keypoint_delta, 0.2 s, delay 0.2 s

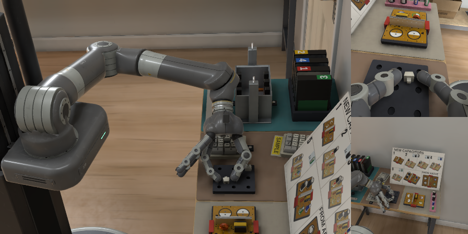R 54 1145 1161, -2 57 -82, -100 -2 1, 25, tips 0 -25 176, 30 125 157, 0 23 178, -30 125 157. Camera 1180, -5 63 78, 100 7 0

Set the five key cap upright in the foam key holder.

R500468483504534530495534530t500500500i500500500m500501500r500501500
